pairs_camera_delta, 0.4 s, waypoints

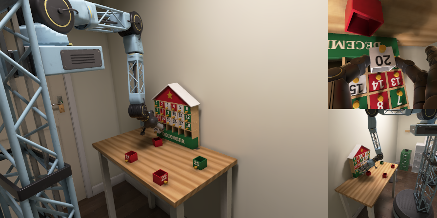R -50 127 1354, 35 43 83, -85 -22 47, 46, tips 0 -37 176, 30 97 176, 0 33 178, -30 99 175. Camera 562, -7 -97 -25

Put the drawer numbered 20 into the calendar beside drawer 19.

position x=+5 y=-1 z=+3 rotation rx=+0.1 ry=-0.1 rz=+0.2 grip=-15 thumb thumb_x=+0 thumb_y=+14 thumb_z=-3 index index_x=+0 index_y=+0 index_z=+0 middle middle_x=+0 middle_y=-19 middle_z=-5 ring ring_x=+0 ring_y=+0 ring_z=+0
